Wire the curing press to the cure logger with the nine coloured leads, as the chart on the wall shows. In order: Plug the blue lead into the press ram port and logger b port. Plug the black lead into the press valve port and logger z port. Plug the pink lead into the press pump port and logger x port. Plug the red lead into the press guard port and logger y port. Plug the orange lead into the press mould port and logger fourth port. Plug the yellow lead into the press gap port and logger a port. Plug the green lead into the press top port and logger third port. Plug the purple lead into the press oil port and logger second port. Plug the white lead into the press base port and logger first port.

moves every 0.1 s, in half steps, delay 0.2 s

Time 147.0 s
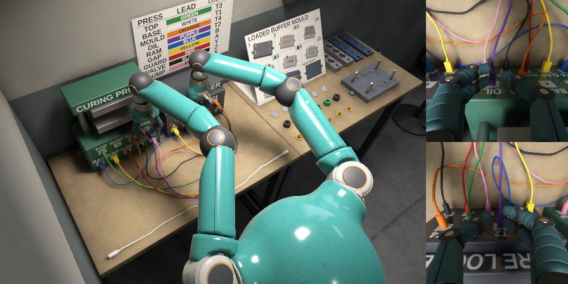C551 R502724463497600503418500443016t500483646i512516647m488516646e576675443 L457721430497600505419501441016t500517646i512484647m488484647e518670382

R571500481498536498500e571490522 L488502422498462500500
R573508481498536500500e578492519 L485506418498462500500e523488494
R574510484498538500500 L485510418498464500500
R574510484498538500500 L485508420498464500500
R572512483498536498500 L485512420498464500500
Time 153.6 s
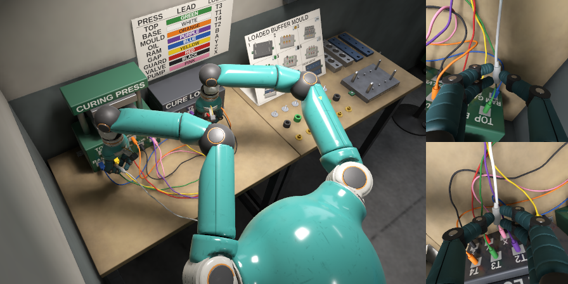C551 R507726448499600502404500472007t500488645i512512647m488511647e582673445 L440724399496600503443500418007t500511645i512487647m488488646e515666381

R434506514500470502500 L491508555502530500500e471504501
R451522521500478502500 L487520546502524500500e471514503
R469530523502484502500 L487528534502518500500
R482526519502490500500 L487526524502510500500
R492516511 L492516511500504500500
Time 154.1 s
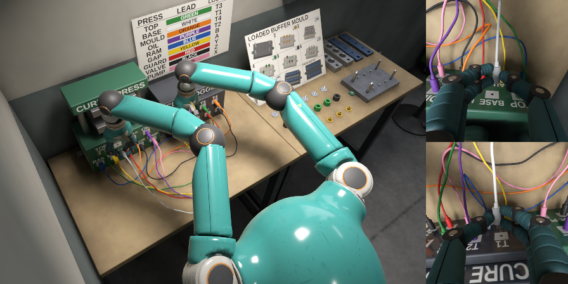C551 R489727451499600502416500446007t500488645i512512647m488511647e563677436 L439725414497600504421500438007t500511645i512487647m488488646e508668381

hold
hold
L500500500502500500500
L500500500
hold
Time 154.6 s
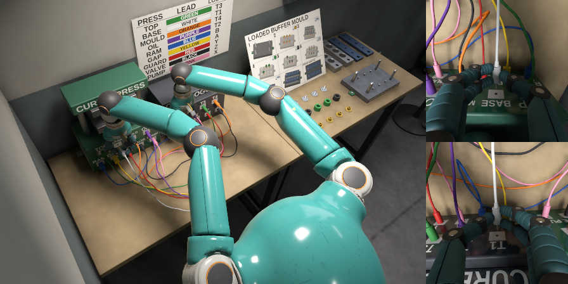C551 R487730454499600503418500443007t500488645i512512647m488511647e560679435 L437728418497600504418500442007t500511645i512487647m488488646e505670382

R500498502t500513494i500489495m500489495 Lt500486493i500511495m500512495
R497498506500498502500t500519491i500484493m500484493 L497498506498504500500t500480490i500515493m500516493
R496496511t500520490 L492498509498506500500i500516493m500517493
R494498511i500484493m500484493 L490498508
R494500509 L492498509m500517492
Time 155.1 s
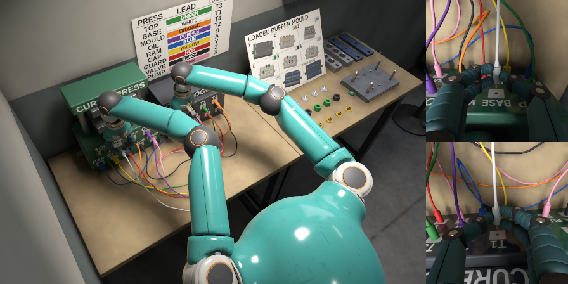C551 R487730454498600503418500442006t500488645i512511646m488511646e560679435 L437728418497600504418500443006t500511645i512488646m488488646e505670382

R495500505 L495500507
R497500506 L497500506
R497500506 L497500506
R495500505 L497500504
hold
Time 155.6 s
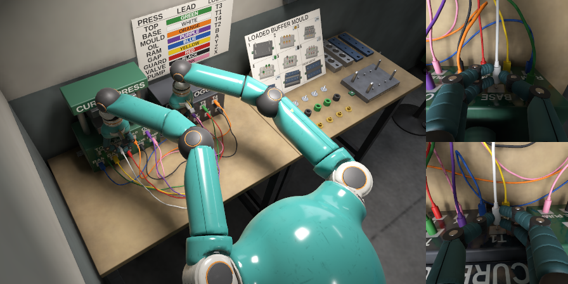C551 R485730457498600503419500442006t500488645i512511646m488511646e557680433 L435728420497600504417500445005t500511645i512488646m488489646e502671382

L498500502
hold
hold
R499502506 L497502504
R497502507 L497502506
R495502507 L495500507
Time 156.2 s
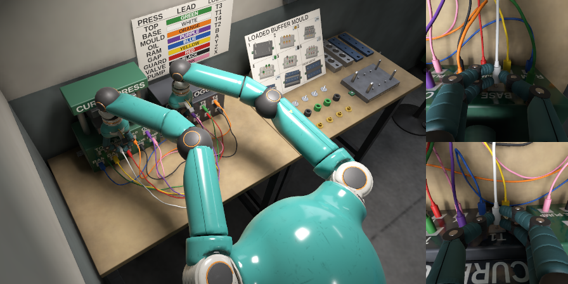C551 R485730457498600503419500442006t500488645i512511646m488511646e556680432 L435728420497600504417500444005t500511645i512488646m488489646e501671382

R495502507500500500500 L495500507
R494502509 L495502507
R494502509 L495502507
hold
R497502507
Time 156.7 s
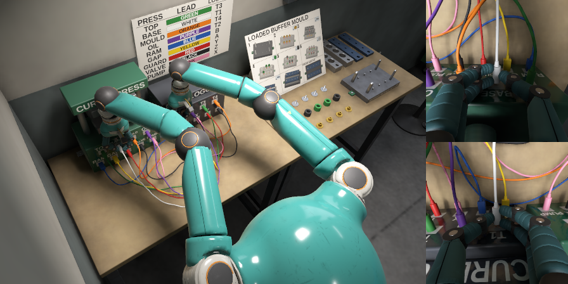C551 R484730458498600502419500442006t500488645i512511646m488510646e555680430 L434728421497600504417500445005t500511645i512488646m488489646e500672381

hold
hold
R499502504t500515493i500488495m500489495 L498502502t500485493i500512495m500513495
R500502502t500505498i500496499m500496499 L500502500t500495498i500504499m500504499
R500502502t500499500i500501500m500501500 Lt500501500i500499500m500499500
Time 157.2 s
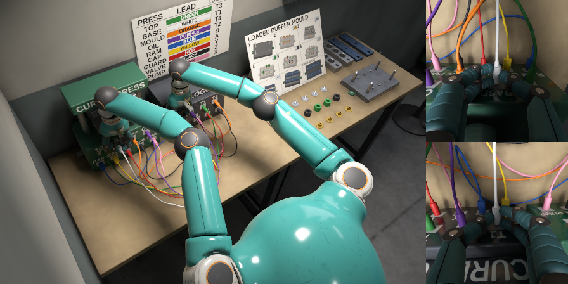C551 R484730458498600502419500441006t500488645i512511646m488510646e554680430 L434728421497600504417500445005t500511645i512488646m488489646e499672381

R500502500500500500500t500498500i500502500m500502500 L500500500500502500500t500502500i500498500m500498500
R502504498500494500500t500497500i500503500m500503500 L503502496500504500500t500503500i500497500m500497500
R505504495500490500500i500503500m500503500 L505504493500508500500i500497500m500497500
R505506493500488500500t500498500 L508504491500510500500t500502500
R505504493500488500500 L507502493500510500500i500500499m500499500
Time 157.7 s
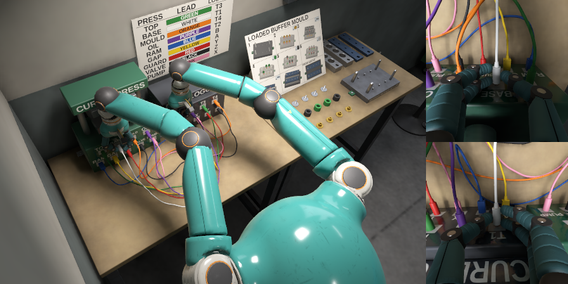C551 R484730458498600503421500439012t500485646i512514647m488513646e556680431 L434728421497600504416500446012t500514646i512485647m488486647e500671382

R503502496498492500500m500501500 L505502495t500502500i500501500
R500500498i500501500m500501500
Rm500501500
Rm500501500
hold
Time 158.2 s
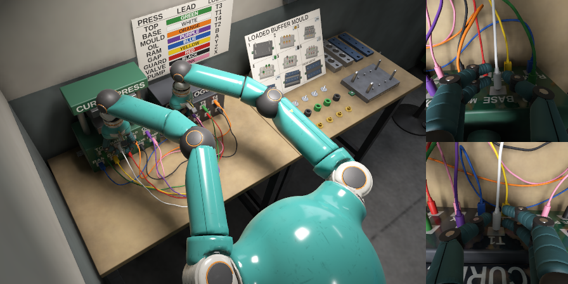C551 R485731456498600502425500434015t500483646i512516647m488515646e557681433 L435728420497600504413500451015t500517646i512484647m488484647e503671382

Rt500504500i500495500m500496500 Lt500495500i500504500m500505500
Rt500505500m500495500 Li500505500
Rt500505500i500495500 Lt500495500i500505500m500506500
Rt500500499i500494500m500495500 Lt500499500i500505500m500503500
Rt500505498i500496499m500497499 Lt500495498i500504499m500504498
Rt500514494i500490496m500491496 Lt500485494i500510496m500511496
Rt500523489i500485493m500485493 Lt500477489i500516492m500517492
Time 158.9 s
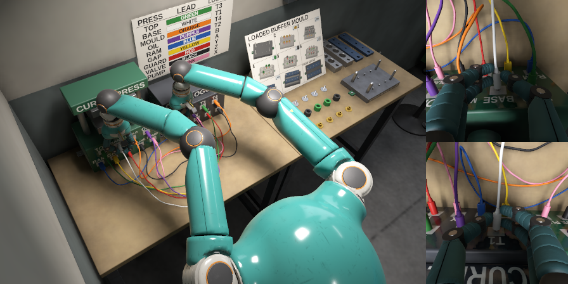C551 R485731456498600502425500434009t500486646i512512647m488512647e557680433 L435728420497600504413500451008t500514646i512488647m488488647e503671382

Rt500524488i500482491m500483492 Lt500475487i500518491m500519491
Rm500483492 Lm500519491
R497498504t500523488
R494498509 L500498502
R491498513 L497498506
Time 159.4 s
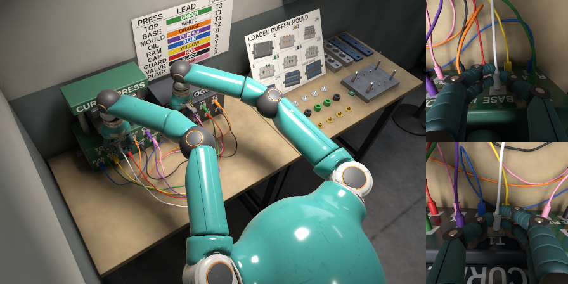C551 R485731456498600502425500434006t500488645i512510647m488511646e557681433 L435728420497600504413500451005t500511646i512490647m488489647e503671382

R489500514 L494498509
R488500518 L491500513
R488500520 L491500515
R488500518504500503500 L488502518
L488500520
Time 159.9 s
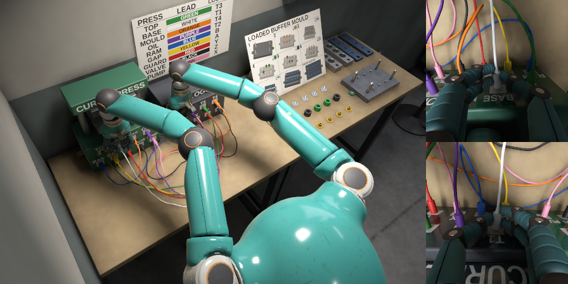C551 R485731457499600501425500434006t500488645i512511647m488510646e554681430 L435728420497600504413500451005t500511646i512490647m488489647e501671382

hold
hold
hold
R494500509 L494500509
R497500506 L497500506
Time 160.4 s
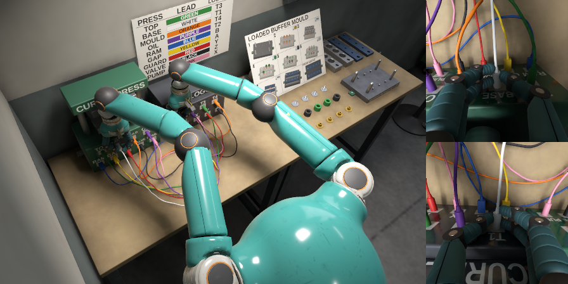C551 R484731458499600502425500434006t500488645i512510647m488510646e553681429 L434728421498600503413500451005t500511645i512490647m488489647e499672381

R498500502 L500500502
R500500500e511490508 L502500500
R500500498 L502500498
R500500498 L502500498
hold
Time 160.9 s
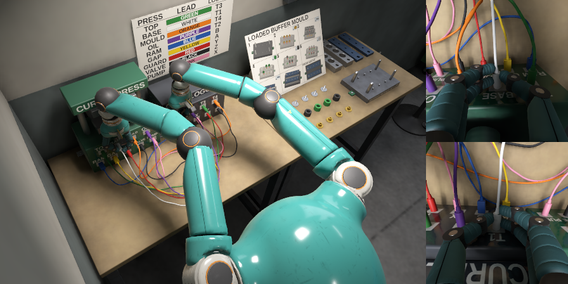C551 R485731458498600502425500434005t500488645i512510646m488511646e556680431 L434728421497600504413500451005t500511645i512490647m488489647e501671382

hold
Rt500521489i500485493m500485493 Lt500479489i500515493m500517492
Rt500510495i500494497m500494497 Lt500490494i500506496m500508496
Rt500498499i500504499m500504499 Lt500503499i500496499m500497499
Rt500493500i500507500m500507500 Lt500507500i500493500m500493500
Rt500493500i500508500m500507500 L502500498t500507501i500492501m500493500
Rt500494501i500506501m500505501 Lt500507501i500494501
Rt500498501i500502501 Lt500502500i500498500m500498500
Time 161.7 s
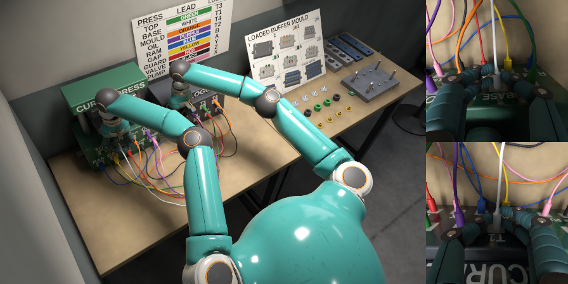C551 R485731457498600502425500434011t500485645i512513646m488513646e556680432 L435728421497600504413500451010t500515645i512487646m488487646e501671382

hold
R502490498t500501500i500499500 L500492498
R505472497 L503478496
R513458484 L506466489
R525456464 L514464480
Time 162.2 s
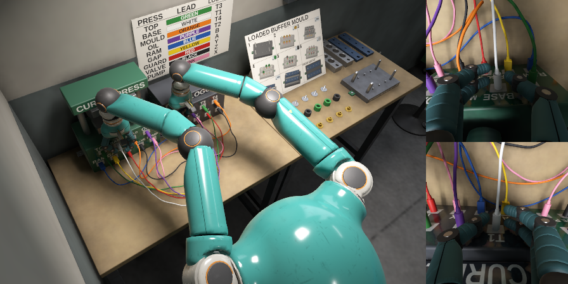C551 R485730457498600502425500434021t500480646i512518647m488518647e556679432 L435728421497600504413500451020t500519645i512482646m488482646e502671382

R547460456 L523464466
R573464461e585470547 L531466447
R592470475e597472547 L529468432e551486500
R602476489e602480542 L521472425e541488498
R604482500e603486536 L509474420e526480493
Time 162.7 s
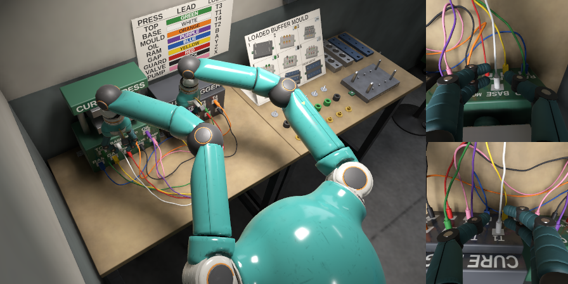C551 R494720449497600503425500434020t500481646i512518647m488518647e569672439 L439719413497600505413500451020t500519645i512482646m488482646e509665380

R605484504 L504476417498500498500e518474489
R605482504 L502478417
R606482502 L499478420e509490496
R597484502500500498500 L499482429e504502501
R585486502 L500484439
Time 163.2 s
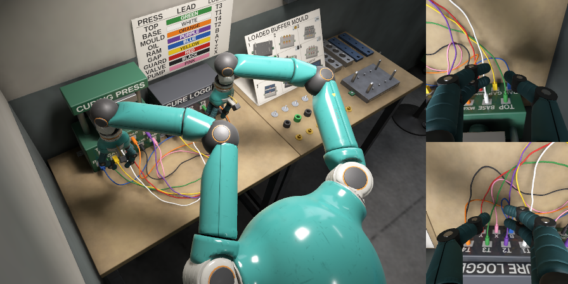C551 R522714448497600502425499434020t500481646i512518647m488518647e597668448 L442712392498600505413501451020t500519645i512482646m488482646e517660378

R569490503 L501488451
R551492502 L501490465
R530494502 L500494480
hold
hold
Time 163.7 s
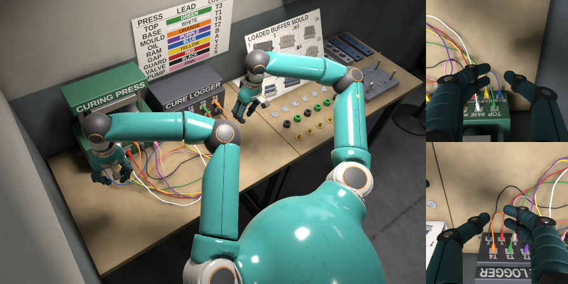C551 R543711448497600503425500434020t500481646i512518647m488518647e618668448 L443708376498600505413500451020t500519645i512482646m488482646e518658378

hold
hold
R500500500
hold
hold
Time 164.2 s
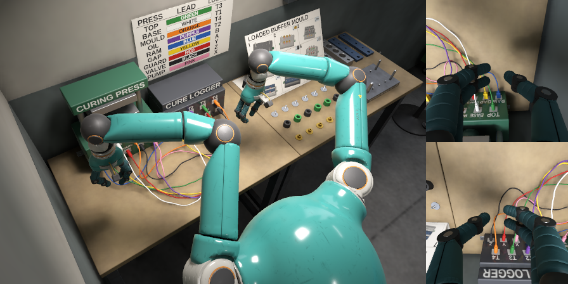C551 R545711448498600502425500434020t500481646i512518647m488518647e619668448 L442708375498600504413500451020t500519645i512482646m488482646e518658378

hold
hold
hold
hold
hold
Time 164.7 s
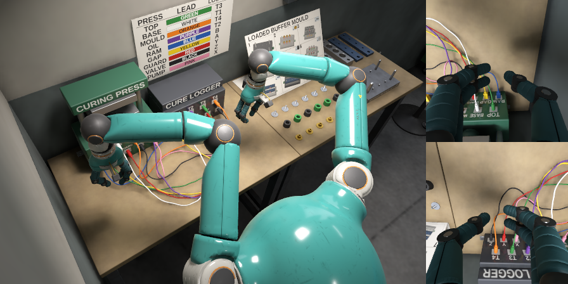C551 R545711448498600502425500434020t500481646i512518647m488518647e619668448 L442708375498600504413500451020t500519645i512482646m488482646e518658378

done
